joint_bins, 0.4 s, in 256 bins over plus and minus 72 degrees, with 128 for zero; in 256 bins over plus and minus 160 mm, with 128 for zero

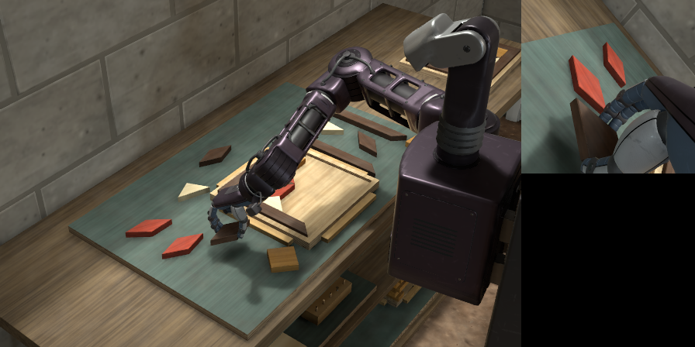R joints 88 34 -111 116 38 -70 96, 492 -56 895, 1 0 -100, 100 5 1, 35, tips 13 14 105, 20 61 105, 5 61 106, -8 34 50, -17 33 45. Torso joints 673. Base. Camera -150 959 1924, 39 -70 -60, -88 -48 -1

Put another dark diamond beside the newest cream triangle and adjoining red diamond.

136 166 120 142 131 160 86 62 128 128 128 128 128 128 128 128 128 127 129 128 128 128 128 127 128 128 128
